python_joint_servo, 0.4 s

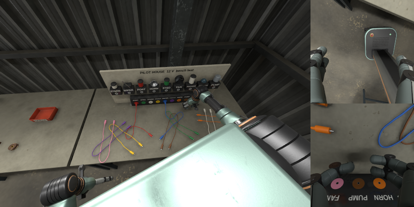R joints -1 42 84 41 -76 -77, 442 -509 74, 14 -4 -99, 30 95 0, 26, tips 0 -22 129, 12 21 131, -12 21 131. L joints -33 7 139 7 -105 91, 232 247 132, 0 -1 -100, -9 -100 1, 126, tips 0 75 145, 12 -74 147, -12 -74 147. Torso joints 906. Base. Head -26 53. Camera 118 -34 798, 54 -26 -80, -44 -90 0
right.servo_j([-0.012, 0.741, 1.459, 0.714, -1.328, -1.338])
right.gripper.move(0.026)
right.move_thumb(0.000, -0.022, 0.129)
right.move_index(0.012, 0.021, 0.131)
right.move_middle(-0.012, 0.021, 0.131)
left.servo_j([-0.580, 0.129, 2.419, 0.126, -1.835, 1.588])
left.gripper.move(0.126)
left.move_thumb(0.000, 0.075, 0.145)
left.move_index(0.012, -0.074, 0.147)
left.move_middle(-0.012, -0.074, 0.147)
torso.move(0.906)
base.move(0.000, 0.000, 0.000)
head.move(-0.451, 0.931)

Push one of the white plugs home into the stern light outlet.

right.servo_j([-0.018, 0.761, 1.443, 0.738, -1.313, -1.347])
right.move_index(0.012, 0.020, 0.130)
left.servo_j([-0.580, 0.124, 2.420, 0.121, -1.836, 1.584])
